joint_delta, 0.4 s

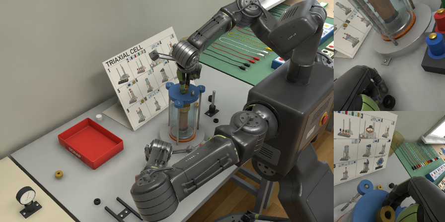R joints 124 -13 -100 85 106 -110 148, 379 77 241, 0 -2 -100, 52 -85 1, 24, tips 16 26 124, 24 65 126, 6 65 125, -10 43 56, -22 42 51. L joints 94 86 -127 134 52 -32 23, 324 254 -4, -1 -1 -100, -76 64 0, 18, tips 17 -24 106, 17 -71 107, 6 -43 74, -10 -40 66, -21 -39 60. Torso joints 363. Base. Camera -288 909 965, 53 -59 -62, -74 -67 1

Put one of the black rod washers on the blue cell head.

R491498495506495506508485t502524492i498486496m499488495r500500500l500500500 L500500497499495503503501t500500500i500500500m500500500r500500500l501500500 B500500500
